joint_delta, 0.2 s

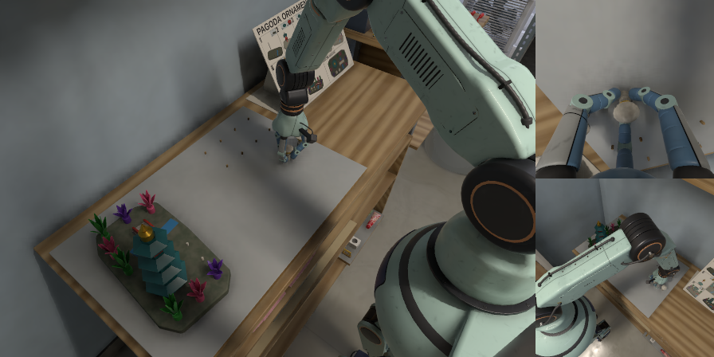R joints 23 57 92 11 31 -74, 486 -189 785, -2 8 -100, 74 67 4, 15, tips 0 -15 147, 13 8 147, -14 8 147. Torso joints 322. Base. Camera 77 422 1516, 41 -52 -75, -79 -61 0

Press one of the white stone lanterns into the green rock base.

R500500500500500500485t500512493i485492491m515491491 B500500500
